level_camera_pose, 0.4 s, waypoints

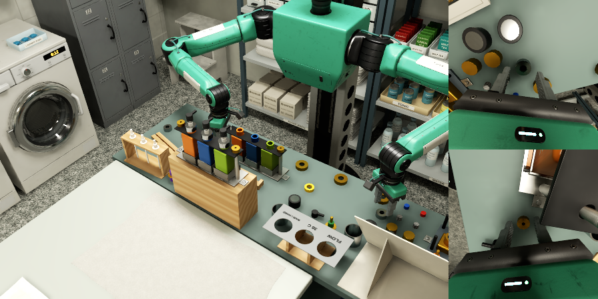R -87 1138 1398, 1 100 0, -32 0 -95, 42. L 438 1114 983, 0 100 0, -35 0 94, 52. Base. Camera 1162, -5 65 76, 100 7 0
R478785600501600500468500405042 L609778496500600500465500594052 B500500500

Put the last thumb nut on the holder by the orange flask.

R478786600500600499468500405042 L609778496500600499465501594052
